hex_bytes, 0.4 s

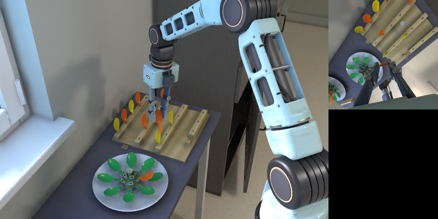R -23 800 981, -7 100 -7, 81 10 58, 29. Base. Camera 968, 0 62 78, 100 0 0

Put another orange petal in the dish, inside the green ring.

7FB4BF85C7DA6A3B2BCB5800800800
